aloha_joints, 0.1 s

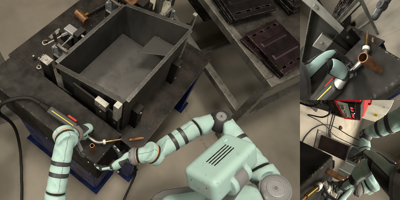R joints 100 8 -85 99 31 -36 4, 361 300 856, 63 59 -51, -68 73 0, 81, tips 13 -11 103, 18 89 104, 3 90 105. L joints 17 55 15 113 106 -98 6, 473 364 801, 0 0 -100, -74 67 0, 8, tips 12 -28 104, 17 -49 105, 2 -49 105. Torso joints 139. Camera 36 332 1982, 44 -19 -88, -16 -98 14
[0.295, 0.960, 0.265, 1.968, 1.842, -1.714, 0.111, 0.10, 0.012, -0.028, 0.104, 0.017, -0.049, 0.105, 0.002, -0.049, 0.105, 1.751, 0.136, -1.482, 1.723, 0.549, -0.625, 0.078, 1.00, 0.013, -0.011, 0.103, 0.018, 0.089, 0.104, 0.003, 0.090, 0.105, 0.139]

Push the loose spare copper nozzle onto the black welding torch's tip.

[0.295, 0.960, 0.265, 1.968, 1.842, -1.714, 0.111, 0.00, 0.017, -0.063, 0.083, 0.017, -0.022, 0.090, 0.004, -0.034, 0.097, 1.752, 0.127, -1.486, 1.698, 0.545, -0.607, 0.069, 0.85, 0.013, 0.004, 0.105, 0.018, 0.080, 0.105, 0.003, 0.081, 0.105, 0.139]
